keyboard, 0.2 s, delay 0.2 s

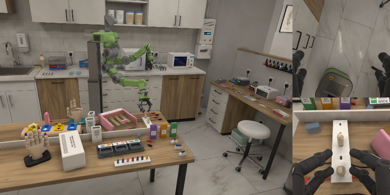R 35 738 1518, 19 72 -67, -96 0 -27, 29, tips 19 -23 147, 18 23 147, -18 23 147, -18 -22 147. L 100 575 2441, 26 96 4, 50 -10 -86, 126, tips 18 74 147, 18 -74 147, -18 -74 147, -18 74 147. Base. Camera 836, 2 38 93, 100 -5 0

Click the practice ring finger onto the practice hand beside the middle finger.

R> f5
